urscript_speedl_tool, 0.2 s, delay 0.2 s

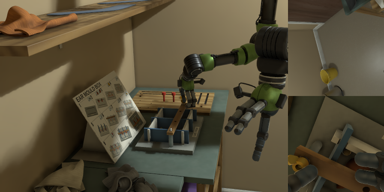R 173 590 1612, -2 100 9, 27 9 -96, 43, tips 0 -31 129, 12 30 130, -12 30 131. L 212 365 739, -52 69 -50, 49 72 48, 126, tips 0 75 145, 12 -74 147, -12 -74 147. Base. Camera 690, -2 31 95, 100 5 0

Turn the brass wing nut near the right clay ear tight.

speedl(in_tool([0.056, -0.057, 0.009, -0.03, -0.01, -0.10]), a=5) # right
rq_move(168) # right
set_thumb([0.000, -0.006, 0.001]) # right
set_index([0.000, 0.000, 0.000]) # right
set_middle([0.000, 0.000, 0.000]) # right
speedl(in_tool([0.000, 0.000, 0.000, 0.00, 0.00, 0.00]), a=5) # left
rq_move(0) # left
set_thumb([0.000, 0.000, 0.000]) # left
set_index([0.000, 0.000, 0.000]) # left
set_middle([0.000, 0.000, 0.000]) # left
set_base([0.000, 0.000, 0.00])
